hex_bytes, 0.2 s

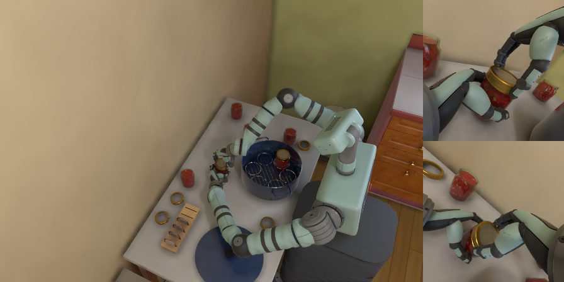R -8 1415 1070, -1 100 0, -80 0 60, 56, tips 23 4 105, 17 74 105, 2 72 105. L -5 1463 1070, 61 32 73, 77 -1 -64, 61, tips 10 -4 104, 19 -77 105, 4 -78 105. Base. Camera 2345, -3 76 65, 100 4 0

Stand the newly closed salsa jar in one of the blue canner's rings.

8067FE7A58028077EF7FB7D07CF81E80080D80680180D8017B68076C47FA74D85534D7FE8167FF8057E37FF8027DD801800800800
